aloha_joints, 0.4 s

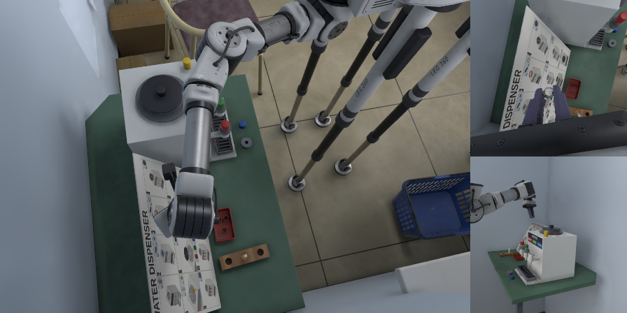R joints -14 109 -98 58 -82 110 -41, 736 368 337, 10 -33 -94, -94 -33 1, 17. Torso joints 675. Base. Camera 704 558 1121, -15 -32 -94, -95 30 5
[-0.239, 1.907, -1.707, 1.008, -1.438, 1.919, -0.724, 0.15, 0.675, 0.000, 0.000, 0.000]

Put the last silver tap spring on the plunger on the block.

[-0.233, 1.913, -1.702, 1.024, -1.434, 1.921, -0.711, 0.08, 0.675, -0.016, 0.000, 0.000]
